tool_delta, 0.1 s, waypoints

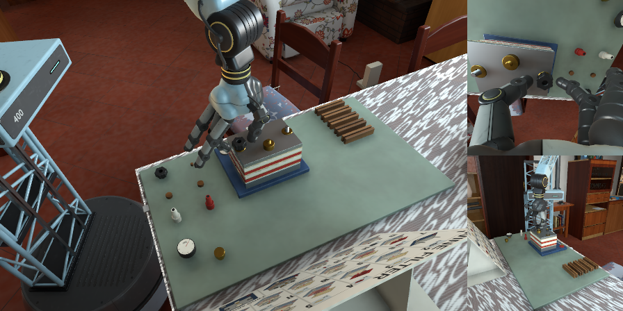R -38 548 566, -5 100 -3, -89 -6 -45, 44, tips 0 -36 176, 30 115 164, 0 32 178, -30 117 163. Base. Camera 709, -7 73 68, 100 9 0

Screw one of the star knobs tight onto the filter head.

R499500500500502468498t500502500i500507494m500500499r500506495 B500500500
